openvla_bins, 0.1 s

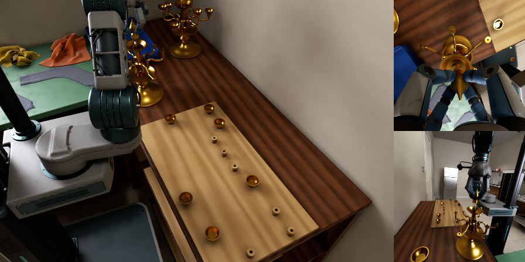R -231 -376 1099, 0 69 72, -72 50 -48, 24, tips 0 -21 156, 22 0 156, 0 22 157, -21 0 157. Base. Camera 853, -1 -69 -72

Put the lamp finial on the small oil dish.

128 128 130 128 128 128 15 128 128 128 128 128 128 128 128 128 128 128 128 128 128 128
